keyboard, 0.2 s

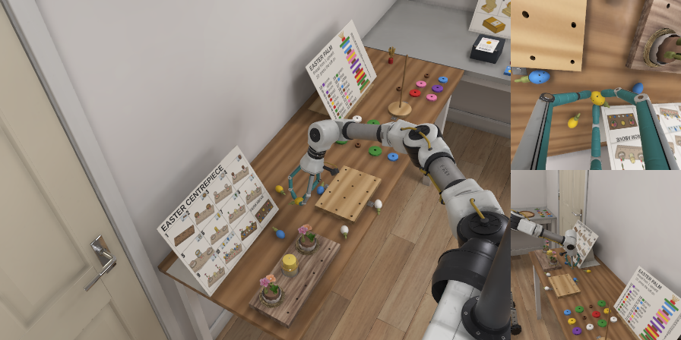R 29 1328 1166, -29 95 -12, -79 -31 -54, 23, tips 0 -17 199, 16 9 199, -16 10 199. Base. Camera 1388, -7 70 71, 100 10 0

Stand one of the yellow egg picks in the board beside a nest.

> a2 r35 s15 i1 q7 j3 x15
